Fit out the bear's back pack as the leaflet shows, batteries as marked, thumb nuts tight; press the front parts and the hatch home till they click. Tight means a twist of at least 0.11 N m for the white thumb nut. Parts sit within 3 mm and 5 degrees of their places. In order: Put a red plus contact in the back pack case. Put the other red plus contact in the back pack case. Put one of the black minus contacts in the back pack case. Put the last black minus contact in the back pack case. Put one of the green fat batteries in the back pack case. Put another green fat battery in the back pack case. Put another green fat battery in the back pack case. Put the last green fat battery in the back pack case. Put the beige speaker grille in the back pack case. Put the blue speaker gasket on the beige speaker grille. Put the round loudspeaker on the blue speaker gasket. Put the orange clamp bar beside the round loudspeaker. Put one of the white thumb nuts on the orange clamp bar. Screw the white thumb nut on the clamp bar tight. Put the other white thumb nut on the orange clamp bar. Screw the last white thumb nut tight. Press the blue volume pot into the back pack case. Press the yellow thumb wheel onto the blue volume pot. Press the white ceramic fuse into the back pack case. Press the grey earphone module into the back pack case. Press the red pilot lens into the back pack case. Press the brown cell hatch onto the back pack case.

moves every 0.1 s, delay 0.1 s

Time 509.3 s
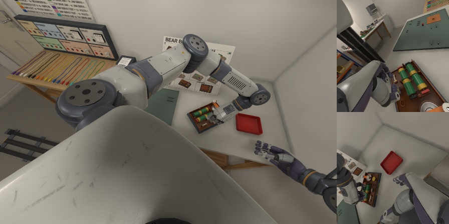C560 R595619278426541553566560546096t515488623i521606624m504606625r487607622l472604602e614569159 L559635323488599512588504548010t518471606i518435608m506456574r490459566l479461559e517559347 E547560

L447502519498484499500t500502501m500500501r500500501l500500501
L441502521498482499500i499497501
L438503521497481499500
L437503521497481499500e423495520
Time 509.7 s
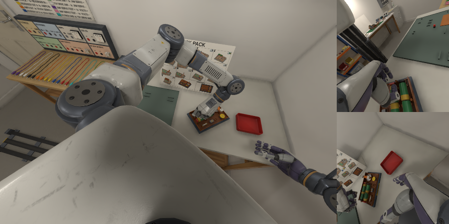C560 R595619278426541553566560546096t515488623i521606624m504606625r487607622l472604602e614569159 L539636330488599508576504565009t518471606i518436607m506456574r490460566l478461560e495557359 E547560

L437503522498481498500e423491513
L437502522498480498500e422493505
L438502521498481498500e423495497
L437503521498481499500e425494490
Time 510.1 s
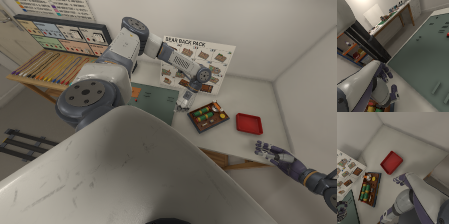C560 R595619278426541553566560546096t515488623i521606624m504606625r487607622l472604602e614569159 L513637338490599501555504584010t518471606i518435608m506456574r490460566l478461560e463555365 E547560

L437504521499481499500e427493484
L437503520499481498500e433492479
L438502521499481498500
L437502521499481498500
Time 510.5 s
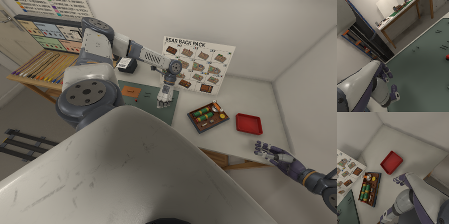C560 R595619278426541553566560546096t515488623i521606624m504606625r487607622l472604602e614569159 L487639347493600497530505595010t518471606i518435608m506456574r490460566l478461560e433552359 E547560

L437503521500481498500
L441503520500482498500
L447502517500484498500
L458502514500488499500
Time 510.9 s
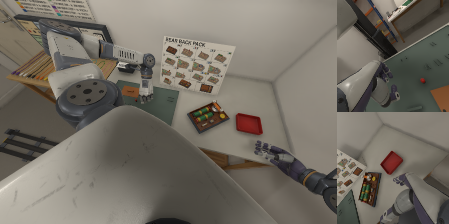C560 R595619278426541553566560546096t515488623i521606624m504606625r487607622l472604602e614569159 L462640355498600495504505600010t518471606i518435608m506456574r490460566l478461560e412549346 E547560

L470502510500491499500
L481501507500494500500
L488500504500496500500
L494500502
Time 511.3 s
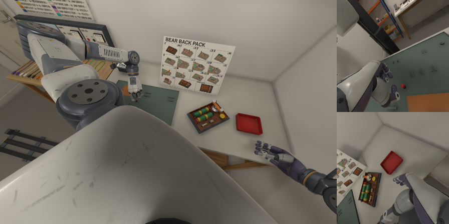C560 R595619278426541553566560546096t515488623i521606624m504606625r487607622l472604602e614569159 L448640360500600495489505599010t518471606i518435608m506456574r490460566l478461560e405547340 E547560

hold
hold
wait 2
L500503500
L500507501
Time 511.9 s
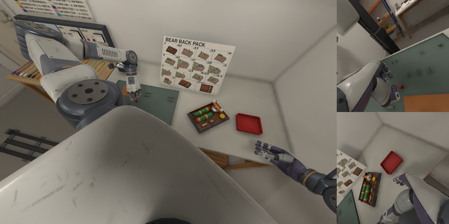C560 R595619278426541553566560546096t515488623i521606624m504606625r487607622l472604602e614569159 L446640360500600495488505599010t518471606i518435608m506456574r490460566l478461560e404547339 E547560

L500512501
L501515501
L500516500
L500517500
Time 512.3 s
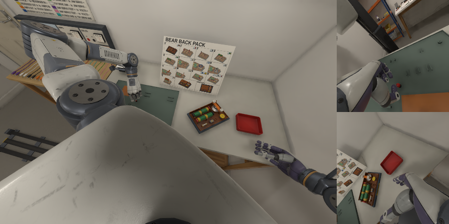C560 R595619278426541553566560546096t515488623i521606624m504606625r487607622l472604602e614569159 L446645360500600494488506599010t518471606i518435608m506456574r490460566l478461560e406548341 E547560

L500514500
L500511500
L500507500
L500504500
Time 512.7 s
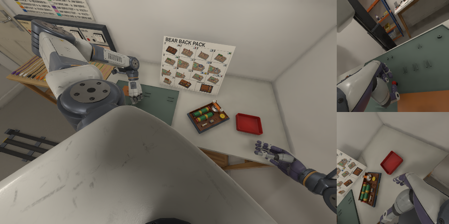C560 R595619278426541553566560546096t515488623i521606624m504606625r487607622l472604602e614569159 L446650360500600494488506599010t518471606i518435608m506456574r490460566l478461560e409549344 E547560

hold
hold
hold
Lt500495500i501505500
hold
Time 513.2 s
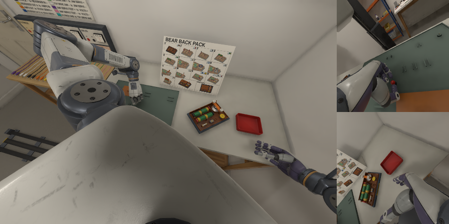C560 R595619278426541553566560546096t515488623i521606624m504606625r487607622l472604602e614569159 L446651360500600495488505599010t518471606i518435608m506456574r490460566l478461560e410549344 E547560

Li501505500
Li500505500
Lt500499500i500505500
Lt500498500i500505500
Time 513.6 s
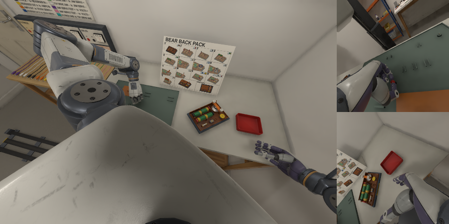C560 R595619278426541553566560546096t515488623i521606624m504606625r487607622l472604602e614569159 L446651360500600495488505599002t518466606i518442608m506456574r490460566l478461560e410549344 E547560

Lt500501499i500501499
Lt500498498i500502498m500500498r500500498l501500498
L500501500t501495497i501504497m500500497r500500497
Lm500500497r500500497l501500497
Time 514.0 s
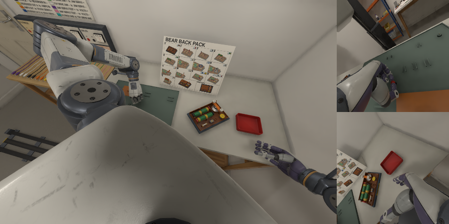C560 R595619278426541553566560546096t515488623i521606624m504606625r487607622l472604602e614569159 L446651360500600495488505599001t518466606i519443608m506456573r490460565l479461559e409549344 E547560

Lt500498499i500503498m500500497r500500497
Lt500497499i501504498m500500497r500500497l501500497
Lt500499499i501502499m500500497r500500497
Lm500500497r500500497l500500498
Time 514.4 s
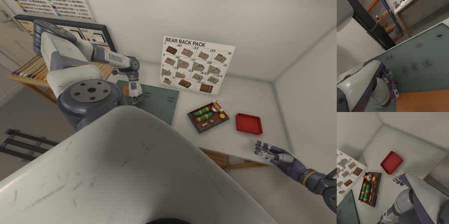C560 R595619278426541553566560546096t515488623i521606624m504606625r487607622l472604602e614569159 L446651360500600495488505599001t518466606i519443608m506456569r490460561l479461555e409549344 E547560

Lt500498499i500503498m500500497l500499498
L500499500t500499500i500502499m500499498r500499498
L500493500l500499499
L503486499t500498499i501504499r500498500
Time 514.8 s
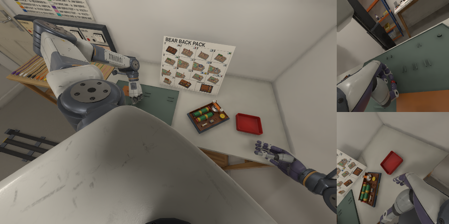C560 R595619278426541553566560546096t515488623i521606624m504606625r487607622l472604602e614569159 L446651360500600495488505599001t518466606i519443607m506456565r490459559l479460553e409549344 E547560

L515482496500501500500t500497499
L529482492500503500500
L545486487500504500500
L556492484500505500500m500500501
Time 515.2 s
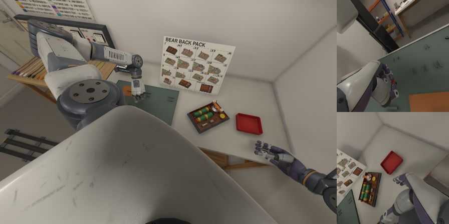C560 R595619278426541553566560546096t515488623i521606624m504606625r487607622l472604602e614569159 L454644358500600495490505599002t518466606i519444608m506455565r490458559l479459553e408548343 E547560

L564495482500505500500
L565495482500505500500e537505527
L565495481500505499500
L565494482500506499500
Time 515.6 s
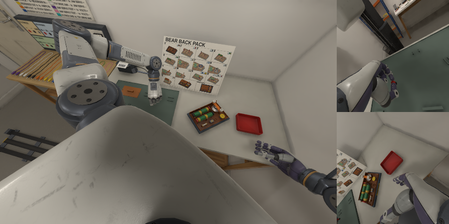C560 R595619278426541553566560546096t515488623i521606624m504606625r487607622l472604602e614569159 L480642351499600495498505600002t518466606i519444608m506455566r490458559l479459553e419551351 E547560

L565496480499506500500t500496498i500504498m500500499r499500499
L566496481499505500500m500500498
L566496481500505499500t500497498i500503498m500500499e559505517
L564495481500505499500t501496498i501504498
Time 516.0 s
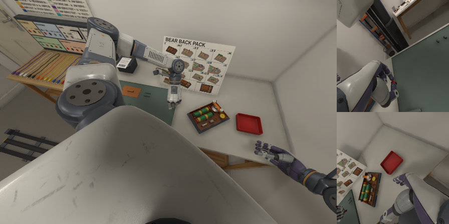C560 R595619278426541553566560546096t515488623i521606624m504606625r487607622l472604602e614569159 L507640343499600494506506600002t518466606i518444608m506455565r490458558l478459553e440553361 E547560

L564494481500505499500t501497498i501503498
L564495481500505500500m500500501
L565496481500506500500e565505498
L565496481500506499500e566503493
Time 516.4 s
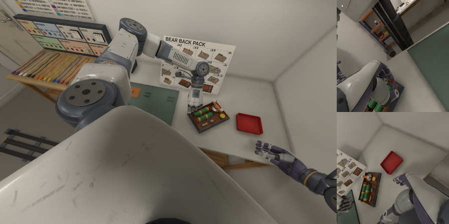C560 R595618278426541553566560546096t515488623i521606624m504606625r487607622l472604602e614569159 L534637335498600494513506599002t518466606i519444608m506455565r490458558l478459553e466555365 E547560

L565495481500505499500i500504498e565505487
L564496481500505499500t500496498m500500499e562507482
L558502483500505499500t500495498i501505498r500499499l500499499e557510478
L549510486500504499500t500494497i501506497m500500498r500499498e549513476
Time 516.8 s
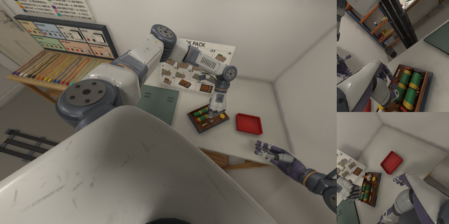C560 R595619278426541553566560546096t515488623i521606624m504606625r487607622l472604602e614569159 L560636328498600494521506598002t518466606i518444608m506455565r490458558l478459553e493558360 E547560

L532517491
L514521496501501500500t500493496i501507496m500500498l500500499
L503518499
L500511500t500495497i501505497
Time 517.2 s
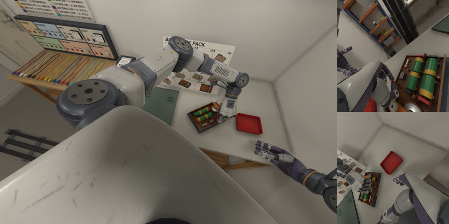C560 R595619278426541553566560546096t515488623i521606624m504606625r487607622l472604602e614569159 L571643324498600494524506597001t518466606i518444608m506455563r490457556l478458551e508564352 E547560

L499506501t500497498i501503498m500500501
Lm500500502r500500501l501500501
Lm500500502
Lt500497499m500500502r500501502l501501502
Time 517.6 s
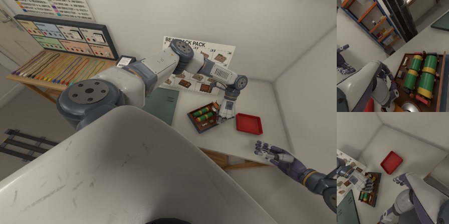C560 R595619278426541553566560546096t515488623i521606624m504606625r487607622l472604602e614569159 L571645324498600495524505597002t518466606i519443608m506455564r490457557l478458551e509566351 E547560

hold
hold
L500500500501500499500
L500502501502500498500
